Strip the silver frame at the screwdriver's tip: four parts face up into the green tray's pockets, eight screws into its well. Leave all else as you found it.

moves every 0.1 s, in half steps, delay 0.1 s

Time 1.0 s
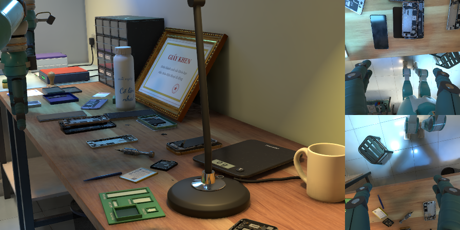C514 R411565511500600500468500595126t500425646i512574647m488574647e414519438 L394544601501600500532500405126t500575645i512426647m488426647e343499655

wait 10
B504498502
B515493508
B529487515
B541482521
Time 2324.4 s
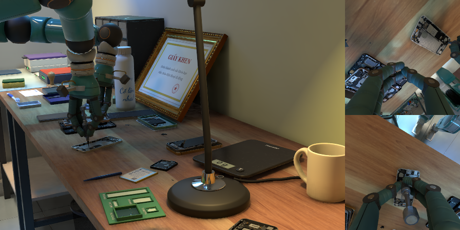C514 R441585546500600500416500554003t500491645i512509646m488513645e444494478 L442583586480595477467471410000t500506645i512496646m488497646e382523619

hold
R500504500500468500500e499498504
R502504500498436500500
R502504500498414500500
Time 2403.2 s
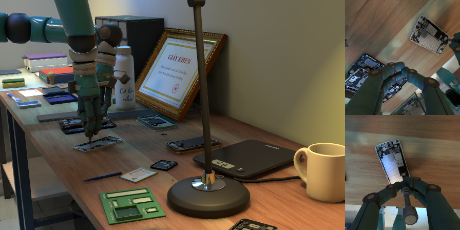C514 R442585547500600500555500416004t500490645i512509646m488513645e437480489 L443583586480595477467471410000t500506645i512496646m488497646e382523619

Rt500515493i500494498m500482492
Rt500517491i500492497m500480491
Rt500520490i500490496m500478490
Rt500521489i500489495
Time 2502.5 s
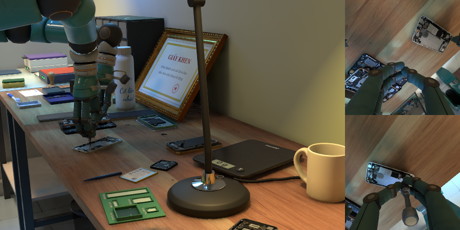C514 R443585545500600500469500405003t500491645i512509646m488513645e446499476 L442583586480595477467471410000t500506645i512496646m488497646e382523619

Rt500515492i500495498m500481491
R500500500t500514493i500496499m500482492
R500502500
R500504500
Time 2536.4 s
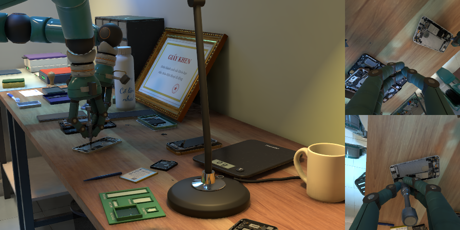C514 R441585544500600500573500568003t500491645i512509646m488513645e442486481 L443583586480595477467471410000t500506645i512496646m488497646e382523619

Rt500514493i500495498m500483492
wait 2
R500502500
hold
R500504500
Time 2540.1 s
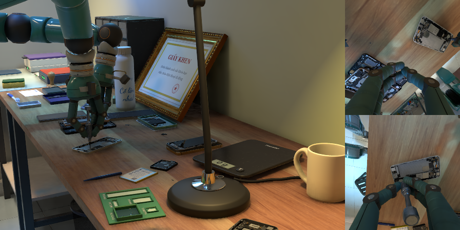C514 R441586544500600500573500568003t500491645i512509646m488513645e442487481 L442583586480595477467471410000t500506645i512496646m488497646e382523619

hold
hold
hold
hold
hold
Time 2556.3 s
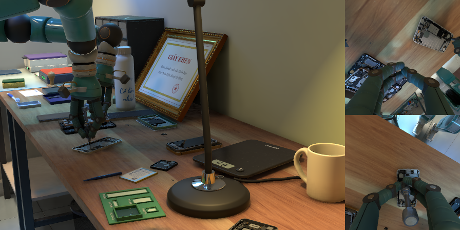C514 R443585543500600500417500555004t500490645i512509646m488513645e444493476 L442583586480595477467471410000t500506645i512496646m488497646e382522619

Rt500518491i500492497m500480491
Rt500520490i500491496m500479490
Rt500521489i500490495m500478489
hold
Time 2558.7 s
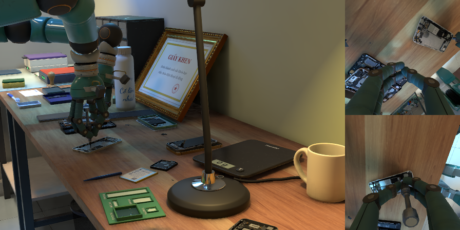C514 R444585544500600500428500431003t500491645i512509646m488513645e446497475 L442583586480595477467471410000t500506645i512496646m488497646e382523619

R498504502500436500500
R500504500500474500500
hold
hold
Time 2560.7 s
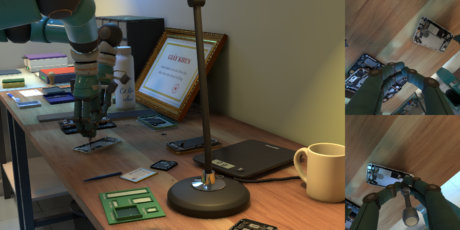C514 R444585544500600500468500405004t500490645i512509646m488513645e446498475 L443583586480595477467471410000t500506645i512496646m488497646e382523619

R500506500
hold
R500504500t500516492i500493497m500481491
Rt500519491i500491497m500479491
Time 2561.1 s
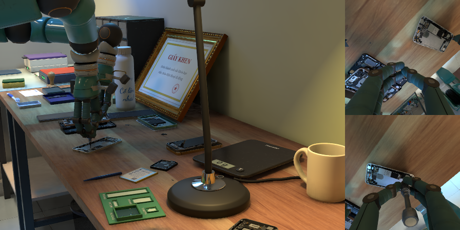C514 R443585544500600500468500405004t500490645i512509646m488513645e446498476 L442583586480595477467471410000t500506645i512496646m488497646e382523619

Rt500521489i500490496m500478489
hold
hold
hold
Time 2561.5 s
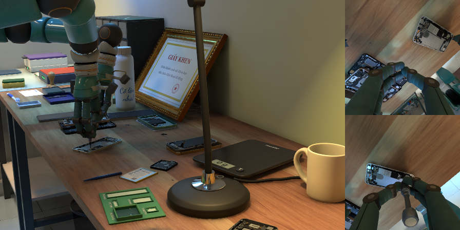C514 R444585544500600500468500405003t500491645i512509646m488513645e446498476 L442583586480595477467471410000t500506645i512496646m488497646e382523619

hold
hold
hold
hold
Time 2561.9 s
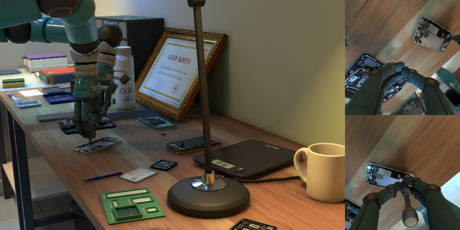C514 R443585544500600500468500405003t500491645i512509646m488513645e446498476 L442583586480595477467471410000t500506645i512496646m488497646e382523619

hold
hold
hold
hold
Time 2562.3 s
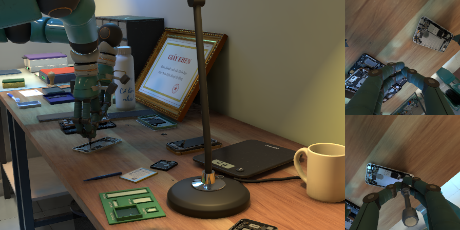C514 R443585544500600500468500405003t500491645i512509646m488513645e446498476 L442583586480595477467471410000t500506645i512496646m488497646e382523619

R500500500
R500496500
R500496502
Rt500515493i500494498m500482492
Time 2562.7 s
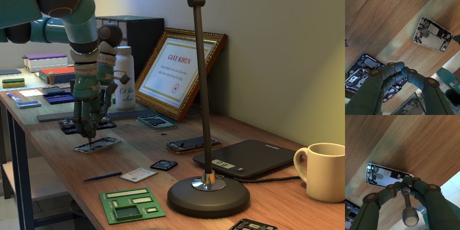C514 R443585544500600499468499405003t500491645i512509646m488513645e446498476 L443583586480595477467471410000t500506645i512496646m488497646e382523619

Rt500514493i500495498
R502502500
R502504500m500483493
R500504500
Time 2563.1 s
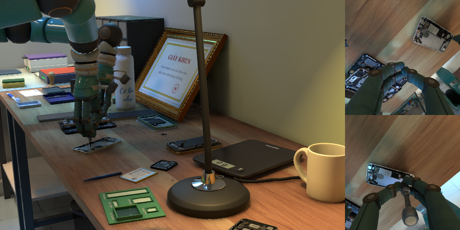C514 R444585545500600500468500405004t500490645i512509646m488513645e446498476 L443583586480595477467471410000t500506645i512496646m488497646e382523619

R500504500
R500506500
Rt500515493i500494498m500482492
Rt500517491i500492497m500480491
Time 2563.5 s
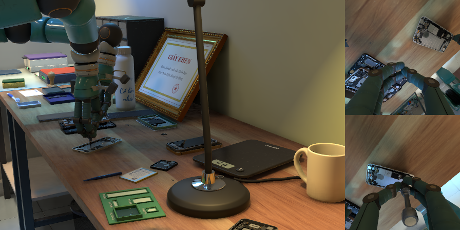C514 R444585545500600500468500405004t500490645i512509646m488513645e446498476 L442583586480595477467471410000t500506645i512496646m488497646e382523619

Rt500520490i500490496m500478490
Rt500521489m500478489
hold
Rt500520489
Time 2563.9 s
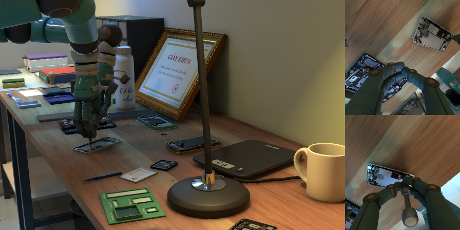C514 R444585545500600500468500405003t500491645i512509646m488513645e446498476 L442583586480595477467471410000t500506645i512496646m488497646e382523619

hold
hold
hold
hold
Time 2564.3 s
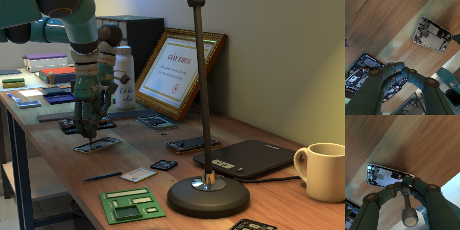C514 R444585545500600500468500405003t500491645i512509646m488513645e446498476 L442583586480595477467471410000t500506645i512496646m488497646e382523619

hold
hold
hold
hold
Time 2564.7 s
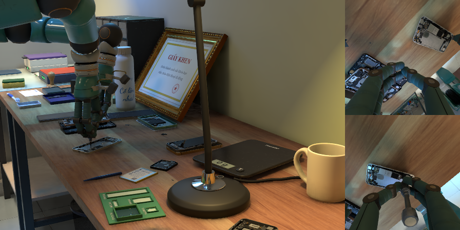C514 R444585545500600500468500405003t500491645i512509646m488513645e446498476 L442583586480595477467471410000t500506645i512496646m488497646e382523619

R500500500
R500494500
R500494500
Rt500515493i500494497m500482492
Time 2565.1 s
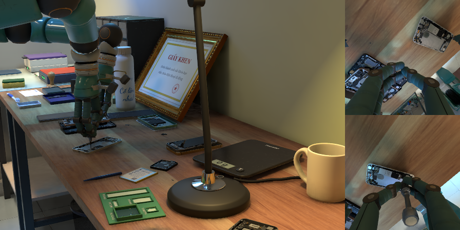C514 R444585545500600500468499405003t500491645i512509646m488513645e446498476 L443583586480595477467471410000t500506645i512496646m488497646e382523619

R498500500t500514494i500495498m500483493
R500502500
R500504500
R500506500
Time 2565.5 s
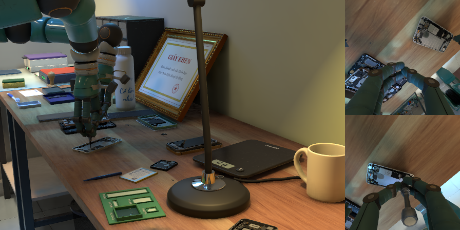C514 R444585545500600500468500405004t500490645i512509646m488513646e446498476 L443583586480595477467471410000t500506645i512496646m488497646e382523619

hold
R500504500
hold
Rt500516492i500494497m500482492
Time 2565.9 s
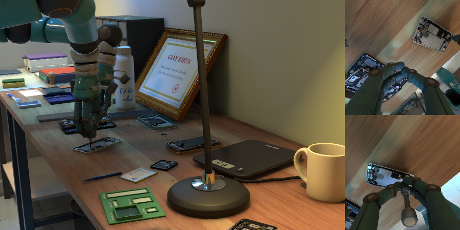C514 R444585545500600500468500405004t500490645i512509646m488513645e446498476 L442583586480595477467471410000t500506645i512496646m488497646e382523619

Rt500518491i500492497m500480491
Rt500520489i500490496m500478490
Rt500521489
hold
Rm500478489
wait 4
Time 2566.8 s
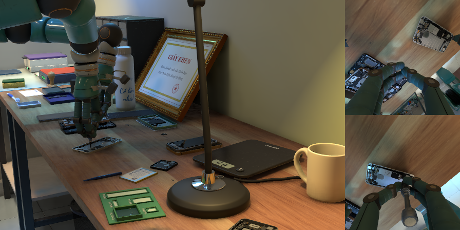C514 R444585545500600500468500405003t500491645i512509646m488513645e446498476 L442583586480595477467471410000t500506645i512496646m488497646e382523619

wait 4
R500502500
R500500500
R500498500
R500494500t500518491i500492497m500479491
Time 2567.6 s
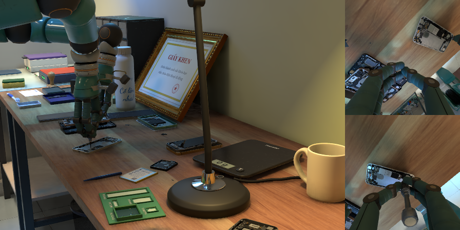C514 R444585545500600500468499405003t500491645i512509646m488513645e446498476 L443583586480595477467471410000t500506645i512496646m488497646e382523619

R500492500t500514493i500495498m500483492
R500490500
R500490500500506500500
R500494498500542500500
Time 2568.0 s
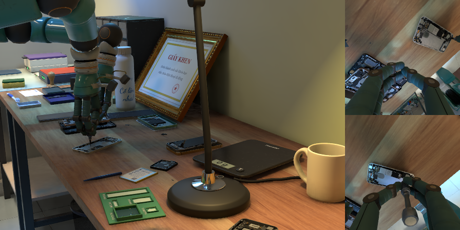C514 R444584545500600500468500405004t500490645i512509646m488513645e446497476 L443583586480595477467471410000t500506645i512496646m488497646e382523619

R501498496500580500500e498488500
R501500496500600500500
R500500498502604500500t500516492i500493497m500481492
R498502498500604500500t500519490i500491496m500479490e498490502
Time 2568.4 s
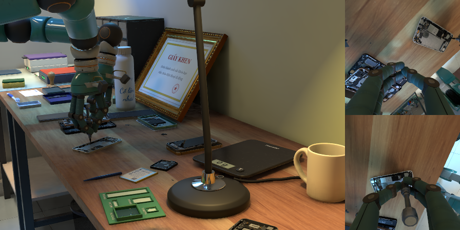C514 R444583544500600500416500446004t500491645i512509646m488513645e445495475 L443583586480595477467471410000t500506645i512496646m488497646e382523619

R500500498500602500500t500521489i500489495m500478489
R498498498500602500500e495484505 Le500498500
R497502496500604500500
R498498498502602500500e496488503
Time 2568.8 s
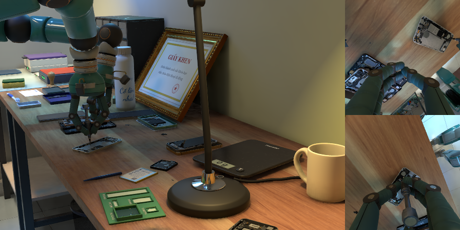C514 R443583544500600499400500509003t500491645i512509646m488513645e445493476 L442583586480595477467471410000t500506645i512496646m488497646e382522618

R498498498502602500500
R496500501500604500500e495486507
R496500501500604502500
R498498500500602500500e495486507
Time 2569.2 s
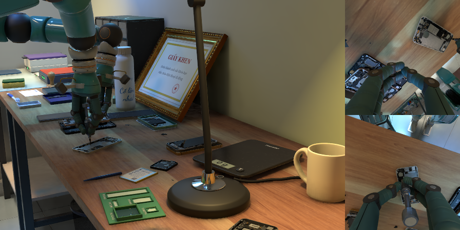C514 R442583543500600500441500581003t500491645i512509646m488513645e444490477 L442583586480595477467471410000t500506645i512496646m488497646e382523619

R498498500502604500500
R498500502502602500500e494484511
R498502500500596500500
R498498502500562500500
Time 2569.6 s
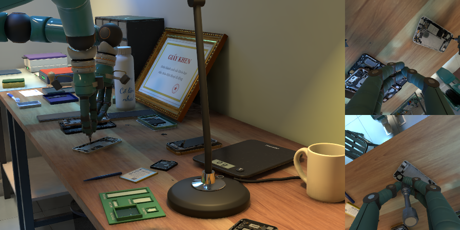C514 R442583543500600500503500600003t500491645i512509646m488513645e443488478 L443583586480595477467471410000t500506645i512496646m488497646e382522619

R498500500
Rt500518491i500492497m500479491
Rt500514493i500495498m500482492
hold
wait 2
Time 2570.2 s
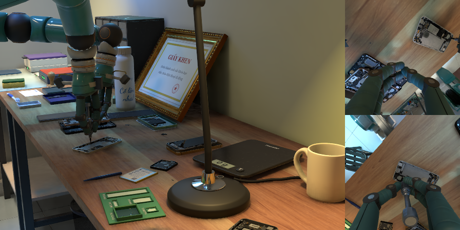C514 R442583544500600500521500598004t500490645i512509646m488513646e442487479 L443583586480595477467471410000t500506645i512496646m488497646e382522619

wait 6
R500500502500544500500e495490507
R501500504502588500500
R499498504502606500500t500515493i500494498e492484513
R499498504502606500500t500517491i500492497m500480491
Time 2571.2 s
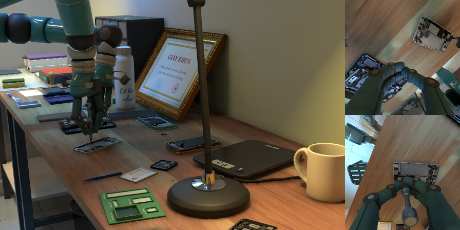C514 R442583544500600500566500575004t500491645i512509646m488513646e441485481 L443583586480595477467471410000t500506645i512496646m488497646e382523619

R501500504500608500500t500520490i500490496m500478490e490480514
R500502502500608502500t500521489i500489495m500478489
R502498502502608500500e487478518
R502498502502606500500
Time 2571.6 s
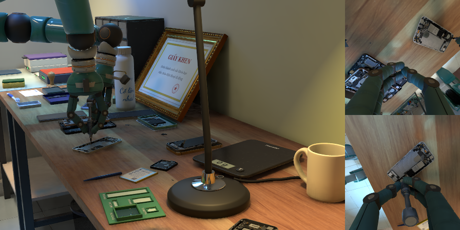C514 R442583545500600500600500505003t500491645i512509646m488513645e439481484 L443583586480595477467471410000t500506645i512496646m488497646e382523619

R503498504502606500500
R504500501500606500500e497496507
R502500502500606500500
R502502500502600502500
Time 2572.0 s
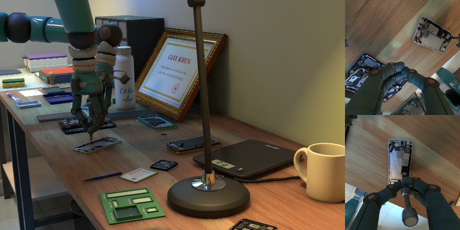C514 R443583545500600499581500441003t500491645i512509646m488513645e438479486 L443583586480595477467471410000t500506645i512496646m488497646e382522619

R500504500502564500500
R500506498500524500500
R497508496t500518490i500492496m500479490
R500508498t500514493i500495498m500482492
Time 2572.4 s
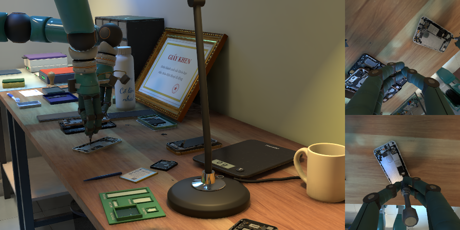C514 R443584545500600500553500415003t500491645i512509646m488513645e437478487 L443583586480595477467471410000t500506645i512496646m488497646e382522619

R500506500
R500506500
R500504500
R500504500
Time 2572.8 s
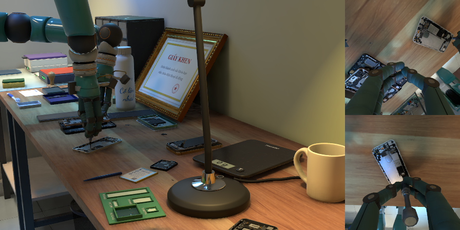C514 R442586545500600500553500415004t500490645i512509646m488513646e437479488 L443583586480595477467471410000t500506645i512496646m488497646e382522619

R500502500
hold
Rt500516492i500493497m500481491
Rt500519490i500491496m500479490
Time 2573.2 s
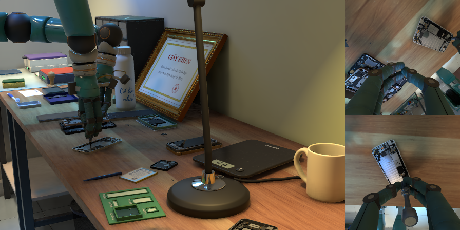C514 R442586545500600500553500415004t500491645i512509646m488513645e437479488 L443583586480595477467471410000t500506645i512496646m488497646e382522619

Rt500521489i500489495m500478489
hold
hold
Ri500490496
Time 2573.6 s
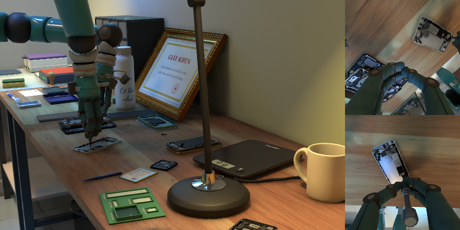C514 R442586545500600500553500415003t500491645i512509646m488513645e437479488 L442583586480595477467471410000t500506645i512496646m488497646e382522619

hold
Rt500518491i500492497m500479491
Rt500519490i500491496m500478490
Rt500520489i500490496
hold
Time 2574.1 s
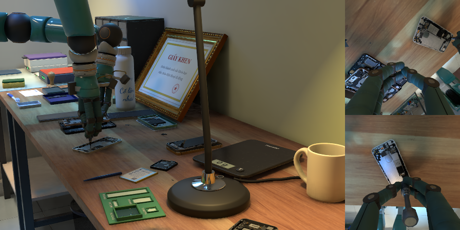C514 R442586545500600500553500415003t500491645i512509646m488513645e437479488 L442583586480595477467471410000t500506645i512496646m488497646e382522619

Rm500478489
R500498500
R500494500
Rt500518491i500492497m500479491
